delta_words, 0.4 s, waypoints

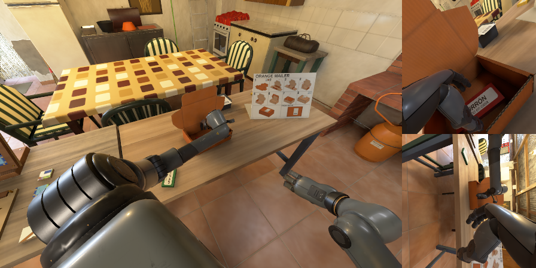R 370 537 248, 37 74 56, -83 -2 56, 59, tips 17 9 123, 27 84 125, 6 85 125, -16 85 121. L 52 622 620, 1 100 0, 31 0 -95, 79, tips 17 1 124, 28 -94 125, 6 -95 125, -17 -95 121. Base. Head 40 46. Camera 681, 0 71 70, 100 0 0

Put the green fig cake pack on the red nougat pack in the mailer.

R right 0 tipaway 0 close 1t500500500i500501500m500500500r500500500 L left 15 up 54 near 21 cw 13 open 3t500502500i501498500m500498500r499498500 B500500500
